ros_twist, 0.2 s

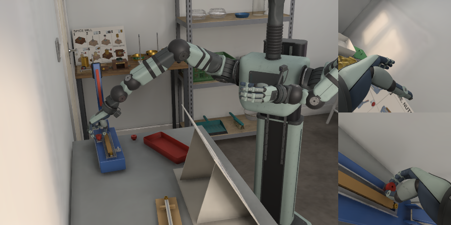R 569 -543 82, 0 -1 -100, 57 -82 1, 18, tips 13 24 104, 20 55 104, 5 54 104, -9 34 53. L 485 49 356, 37 -91 17, -92 -39 -10, 81, tips 13 10 103, 18 -89 104, 3 -89 105, -11 -90 102. Base. Camera 1606 509 755, -77 -52 -37, -54 84 -4

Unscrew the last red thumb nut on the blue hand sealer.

right_twist: {linear: {x: 0.002, y: 0.002, z: 0.003}, angular: {x: 0.03, y: 0.04, z: 1.61}}
right_gripper: {position: 0.003}
right_thumb: {thumb_x: 0.000, thumb_y: 0.000, thumb_z: 0.000}
right_index: {index_x: 0.000, index_y: 0.000, index_z: 0.000}
right_middle: {middle_x: -0.003, middle_y: -0.005, middle_z: 0.002}
right_ring: {ring_x: 0.000, ring_y: 0.000, ring_z: -0.007}
left_twist: {linear: {x: -0.002, y: -0.001, z: 0.001}, angular: {x: 0.00, y: 0.00, z: 0.00}}
left_gripper: {position: 0.081}
left_thumb: {thumb_x: 0.000, thumb_y: 0.000, thumb_z: 0.000}
left_index: {index_x: 0.000, index_y: 0.000, index_z: 0.000}
left_middle: {middle_x: 0.000, middle_y: 0.000, middle_z: 0.000}
left_ring: {ring_x: 0.000, ring_y: 0.000, ring_z: 0.000}
cmd_vel: {linear: {x: 0.000, y: 0.000}, angular: {z: 0.00}}
